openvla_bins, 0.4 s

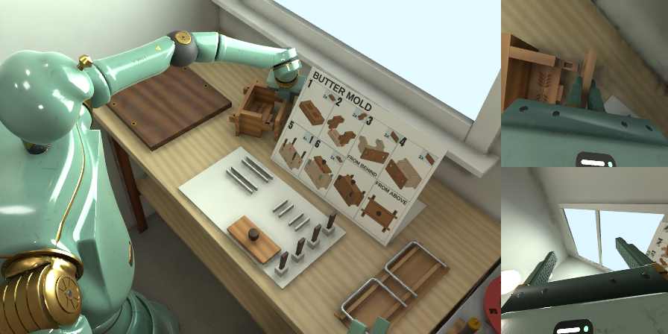R 177 239 714, 43 -90 -2, 50 23 83, 110. L 118 -214 1501, 11 33 94, 95 24 -20, 12. Base. Camera 1079, 1 -65 -76

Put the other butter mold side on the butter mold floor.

128 128 128 128 128 128 255 128 133 133 128 128 128 0 128 128 128
